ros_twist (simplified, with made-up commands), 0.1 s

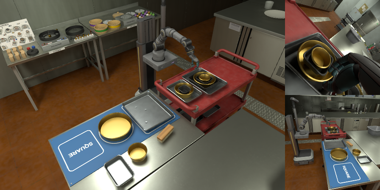R 629 -59 997, 0 0 -100, 100 -1 0, 24, tips 13 21 105, 18 57 105, 4 58 105. Base. Camera 1598 -1257 1990, -63 41 -66, 58 81 -5

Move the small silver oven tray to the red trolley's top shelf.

twist: {linear: {x: -0.219, y: -0.087, z: -0.032}, angular: {x: 0.00, y: 0.00, z: 0.00}}
gripper: {position: 0.024}
thumb: {thumb_x: 0.000, thumb_y: 0.000, thumb_z: 0.000}
index: {index_x: 0.000, index_y: 0.000, index_z: 0.000}
middle: {middle_x: 0.000, middle_y: 0.000, middle_z: 0.000}
cmd_vel: {linear: {x: 0.000, y: 0.000}, angular: {z: 0.00}}
